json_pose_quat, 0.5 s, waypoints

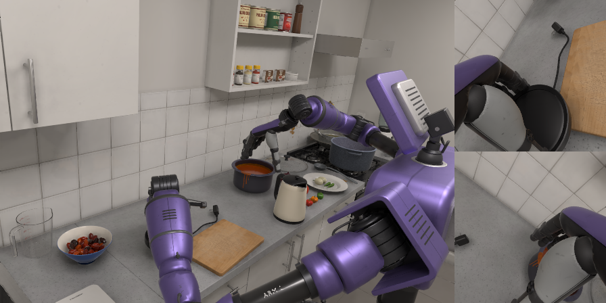R 756 -122 267, 0 0 -100, 100 0 0, 168, tips 26 -18 216, 37 182 218, 7 183 219, -22 184 213, -49 181 180. L 782 403 59, 5 -1 -100, -73 69 -4, 168, tips 24 17 216, 35 -178 219, 8 -185 220, -22 -178 213, -49 -177 182. Camera -146 1219 875, 60 -72 -34, -74 -66 10
{"right": {"position": [0.756, -0.122, 0.267], "rotation": [0.001, -0.708, -0.707, 0.002], "gripper": 0.168, "thumb": [0.026, -0.018, 0.216], "index": [0.037, 0.182, 0.218], "middle": [0.007, 0.183, 0.219], "ring": [-0.022, 0.184, 0.213], "little": [-0.049, 0.181, 0.180]}, "left": {"position": [0.782, 0.403, 0.059], "rotation": [0.019, -0.395, 0.918, -0.015], "gripper": 0.168, "thumb": [0.024, 0.017, 0.216], "index": [0.035, -0.178, 0.219], "middle": [0.008, -0.185, 0.220], "ring": [-0.022, -0.178, 0.213], "little": [-0.049, -0.177, 0.182]}}

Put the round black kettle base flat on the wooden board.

{"right": {"position": [0.755, -0.122, 0.268], "rotation": [0.000, -0.708, -0.706, 0.000]}, "left": {"position": [0.707, 0.326, 0.057], "rotation": [0.005, -0.390, 0.921, -0.010], "gripper": 0.158, "thumb": [0.027, -0.003, 0.221], "index": [0.036, -0.169, 0.222], "middle": [0.006, -0.172, 0.221], "little": [-0.049, -0.178, 0.182]}}
